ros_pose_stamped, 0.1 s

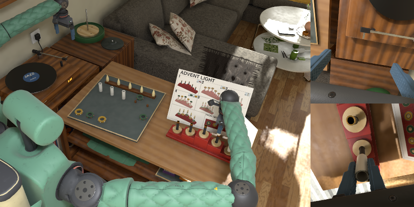R 754 -525 168, 0 0 -100, 100 3 0, 20. L 859 544 291, 0 0 -100, 0 100 0, 110. Camera -398 -708 1361, 66 32 -69, 49 -87 6
right_pose: {position: {x: 0.7539, y: -0.5250, z: 0.1683}, orientation: {x: 0.695, y: 0.719, z: 0.000, w: 0.000}}
right_gripper: {position: 0.0203}
left_pose: {position: {x: 0.8595, y: 0.5438, z: 0.2905}, orientation: {x: 0.000, y: -1.000, z: 0.000, w: 0.001}}
left_gripper: {position: 0.1100}

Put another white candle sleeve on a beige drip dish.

right_pose: {position: {x: 0.7540, y: -0.5249, z: 0.1555}, orientation: {x: 0.695, y: 0.719, z: 0.000, w: 0.000}}
right_gripper: {position: 0.0113}
left_pose: {position: {x: 0.8594, y: 0.5440, z: 0.2905}, orientation: {x: 0.000, y: -1.000, z: -0.001, w: 0.001}}
